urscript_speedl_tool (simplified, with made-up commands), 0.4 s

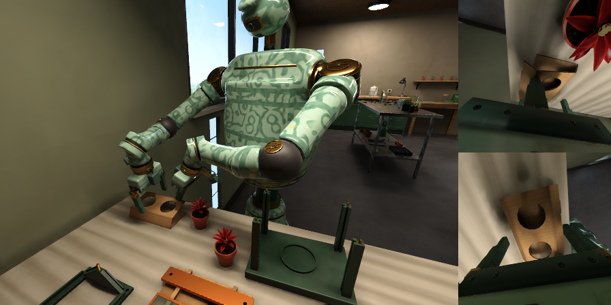R -268 392 634, 8 98 18, 37 -20 91, 110. L -180 394 646, -39 91 16, -37 0 -93, 0. Base. Camera 461, 0 33 94, 100 0 0

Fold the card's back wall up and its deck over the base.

right: speedl(in_tool([0.002, 0.012, 0.065, 0.00, -0.01, 0.02]), a=5)
right: rq_move(15)
left: speedl(in_tool([0.000, 0.000, 0.000, 0.00, 0.00, 0.00]), a=5)
left: rq_move(253)
set_base([0.000, 0.000, 0.000])
